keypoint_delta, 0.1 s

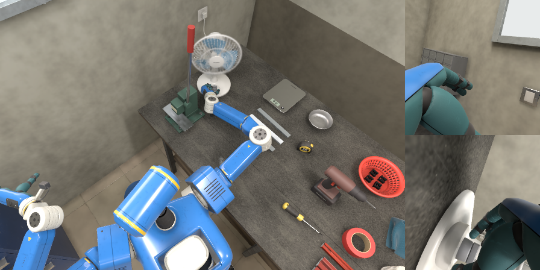R 70 1132 966, 55 44 71, -79 1 61, 30, tips 15 16 124, 15 78 126, 6 43 73. L -632 796 286, -39 44 81, 91 34 25, 96, tips 15 12 123, 21 -106 124, 4 -106 125. Base. Camera 2161, 0 87 50, 100 0 0

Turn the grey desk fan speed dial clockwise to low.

R498497495505500496494500505t500495500i500504500m500500501 L500500500500500500500500500 B500500500
